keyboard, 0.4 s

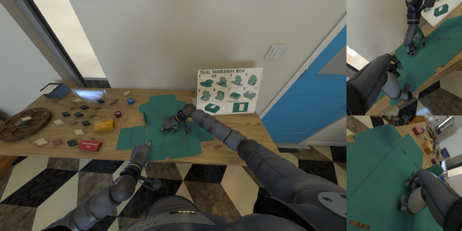R -27 620 410, -3 99 15, -99 -1 -10, 12, tips 17 28 104, 18 67 105, 6 43 75, -10 41 66, -21 39 60. L -122 570 240, 5 92 39, -13 40 -91, 29, tips 16 -17 107, 16 -77 108, 6 -43 74, -10 -40 66, -22 -39 60. Base. Head -6 49. Camera 616, 0 75 66, 100 0 0

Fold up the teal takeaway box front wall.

R> s1 x9 thumb 1 7 -3 index 2 -7 -4 middle 0 0 -5 ring 0 0 -4 little 0 0 -2 L> f12 w1 i1 q2 B 0 0 0.1
